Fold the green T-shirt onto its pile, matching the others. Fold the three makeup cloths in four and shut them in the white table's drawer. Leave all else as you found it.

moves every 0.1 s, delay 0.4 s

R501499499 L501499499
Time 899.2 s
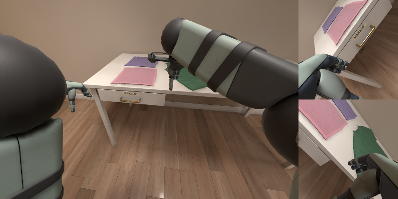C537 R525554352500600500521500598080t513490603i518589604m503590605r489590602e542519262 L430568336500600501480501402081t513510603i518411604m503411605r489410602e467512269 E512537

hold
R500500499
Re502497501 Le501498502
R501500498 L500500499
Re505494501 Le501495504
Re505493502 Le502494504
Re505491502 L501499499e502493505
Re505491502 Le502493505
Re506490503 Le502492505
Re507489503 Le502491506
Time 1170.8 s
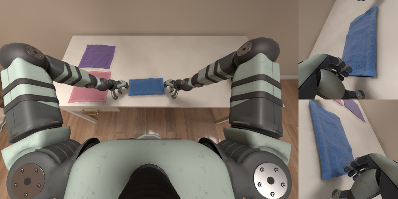C566 R535667345499600500434500575040t513513604i518566605m503566605r489566602e576556307 L454666344500600500430499428041t513487604i518434605m503434605r490434602e414556302 E500566

hold
L500499499
L500499500
L499501506
L497504513
L495507522
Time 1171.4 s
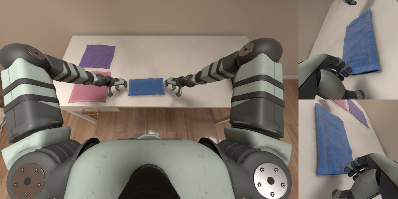C566 R537666346499600500429500571040t513513604i518566605m503566605r489566602e577556307 L452665346500600500424500436041t513487604i518434605m503434605r490434602e413556302 E500566

L494509528
L494509531
L494509530
L495507524
L496505516
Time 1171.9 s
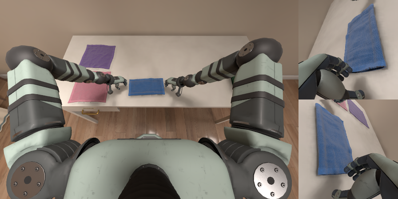C566 R537666346499600500429500571040t513513604i518566605m503566605r489566602e577556307 L450668354500600500424499435041t513487604i518434605m503434605r490434602e416562304 E500566

L499502508
hold
hold
hold
hold
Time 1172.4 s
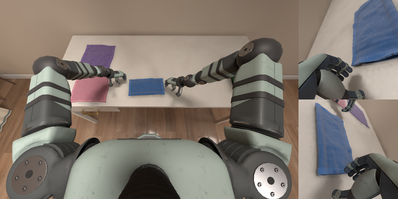C566 R537666346499600500429500571040t513513604i518566605m503566605r489566602e577555307 L448672367500600499424499435041t513487604i518434605m503434605r490434602e420572306 E500566

hold
R501500499
R502500499 B500501500
R503500499 B501502500
R503499498 B501504500
R504499498 L499499499 B501505500
R505499498 B501506500
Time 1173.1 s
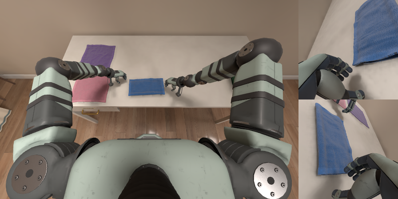C566 R537666346499600500429500571040t513513604i518566605m503566605r489566602e577556307 L448672367500600500424500435041t513487604i518434605m503434605r490434602e420572306 E500566

R507499497 B502507500
R508499496 B503508500
R508499497 B503508500
R510500497 B502509500
R511500496 B502511500
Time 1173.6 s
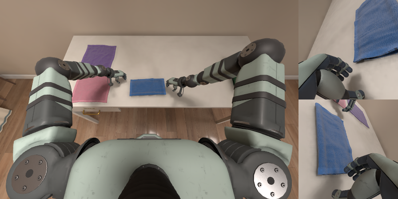C566 R540666346499600500429500571040t513513604i518566605m503566605r489566602e579555306 L448672367500600500424500435041t513487604i518434605m503434605r490434602e420572306 E500566

R511499495 B503512500
R511498496 B504512500
R513499496 B504513500
R514500496 B504514500
R514500495 B504514500
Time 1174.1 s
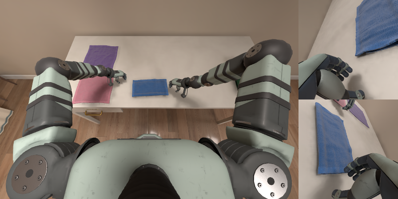C566 R545666344499600500429500571040t513513604i518566605m503566605r489566602e582555305 L447672367500600500424500435041t513487604i518434605m503434605r490434602e419572306 E500566

R515499495 B504515500
R515499495 B504515500
R515499495 B504516500
R516499495 B504516500
R516499495 B504516500
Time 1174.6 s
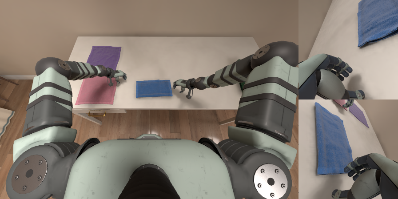C566 R553666342499600500429500571040t513513604i518566605m503566605r489566602e587555302 L448672367500600500424499435041t513487604i518434605m503434605r490434602e419572306 E500566

R516500494 B504516500
R516500494 B505516500
R515499495 B505516500
R516499496 B504516500
R516499496e511503493 B504516500
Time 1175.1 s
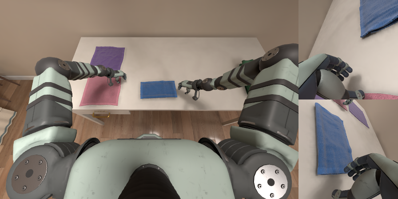C566 R562666340499600500429500571040t513513604i518566605m503566605r489566602e592555299 L447672367500600500424500435041t513487604i518434605m503434605r490434602e420572306 E500566

R515499494 L500499498 B504516500
R515499494 B504515500
R514499495 B504514500
R514499496 B504514500
R514500496 B504514500
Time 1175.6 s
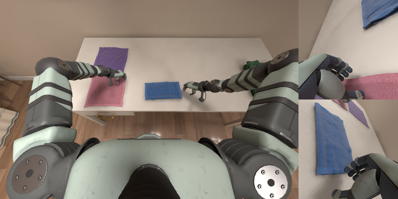C566 R571666337499600500429500571040t513513604i518566605m503566605r489566602e597555296 L448672367500600500424500435041t513487604i518434605m503434605r490434602e420572306 E500566

R512500496 B503513500
R511499496 B503512500
R511499495 B503511500
R511499496 B503511500
R509499497 B503510500
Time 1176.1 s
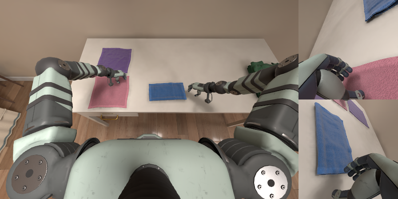C566 R578666336499600500429500571040t513513604i518566605m503566605r489566602e601555293 L448672367500600500424500435041t513487604i518434605m503434605r490434602e420572306 E500566

R508499497 B503508500
R507499497 B502507500
R506500497 B501506500
R505499497 B501506500
R504499497 B501504500
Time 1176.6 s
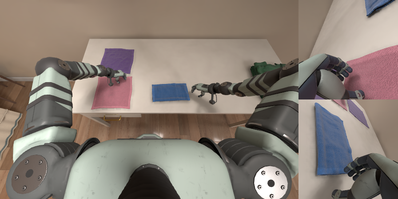C566 R584666334499600500429500571040t513513604i518566605m503566605r489566602e603555291 L448672367500600500424500435041t513487604i518434605m503434605r490434602e420572306 E500566

R502499499 B501503500
R501500499
hold
hold
hold
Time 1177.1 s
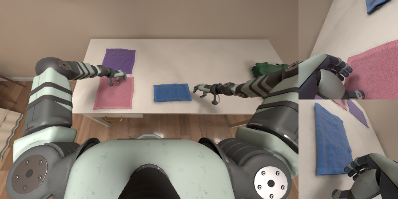C566 R586666333499600500429500571040t513513604i518566605m503566605r489566602e604556290 L448672367500600500424500435041t513487604i518434605m503434605r490434602e420572306 E500566

hold
hold
R498500502500496500500
R497502505500492500500
R495503508501487501500
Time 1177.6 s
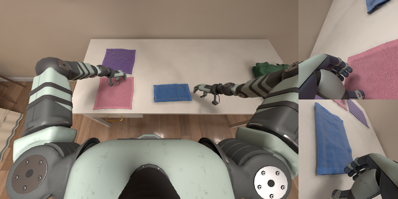C566 R586666333499600500429500571040t513513604i518566605m503566605r489566602e604556290 L448672367500600500424499435041t513487604i518434605m503434605r490434602e419572306 E500566

R494504510501483501500
R494505510501482500500
R494505509501482501500
R494505508501482501500
R494505508501482501500
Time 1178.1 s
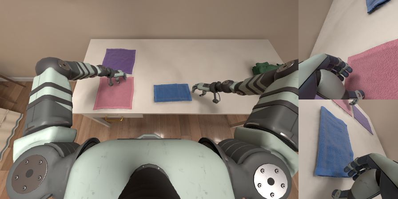C566 R585668337498600500417499556040t513513604i518566605m503566605r489566602e602560293 L448672367500600500424499435041t513487604i518434605m503434605r490434602e419572306 E500566

R493505509501483501500
R491507509501482501500
R489510509501482502500
R487512509500483502500
R489510506500486501500
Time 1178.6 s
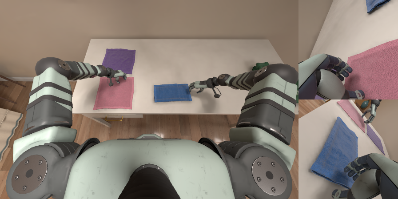C566 R581671343496600501403496525040t513513604i518566605m503566605r489566602e597571298 L448672367500600500424500435041t513487604i518434605m503434605r490434602e419572306 E500566

R493506503501490501500
R496502500501495501500
hold
hold
hold
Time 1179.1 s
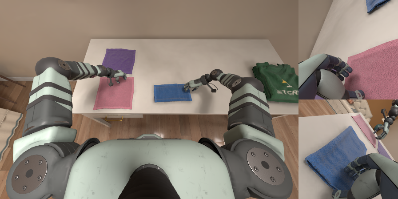C566 R576677347493600499400493496040t513513604i518566605m503566605r489566602e591590297 L448672367500600500424499435041t513487604i518434605m503434605r490434602e420572306 E500566

hold
hold
R498498498
hold
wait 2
R499500497
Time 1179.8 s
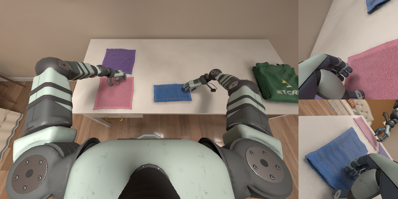C566 R576677347493600500400493495040t513513604i518566605m503566605r489566602e591590297 L448672367500600500424500435041t513487604i518434605m503434605r490434602e420572306 E500566

R499502496
R499505496
R499506497
R499506496
R499506496
R499505497
R499504497
